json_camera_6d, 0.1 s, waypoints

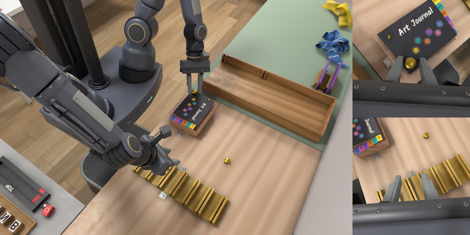R -14 120 777, 50 19 85, 58 65 -49, 38. L 74 -112 1028, 1 93 36, -96 11 -24, 31. Base. Camera 849, 0 -60 -80
{"right": {"position": [-0.014, 0.120, 0.777], "rotation": [0.643, -0.737, -0.211, 0.583, 0.649, -0.489], "gripper": 0.038}, "left": {"position": [0.074, -0.112, 1.028], "rotation": [0.263, 0.348, -0.900, -0.965, 0.108, -0.240], "gripper": 0.031}, "base": [0.000, 0.000, 0.000]}

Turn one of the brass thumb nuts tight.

{"right": {"position": [-0.015, 0.121, 0.776], "rotation": [0.642, -0.737, -0.212, 0.583, 0.649, -0.488], "gripper": 0.038}, "left": {"position": [0.074, -0.110, 1.028], "rotation": [0.445, 0.443, -0.778, -0.895, 0.230, -0.382], "gripper": 0.031}, "base": [0.001, -0.001, 0.000]}
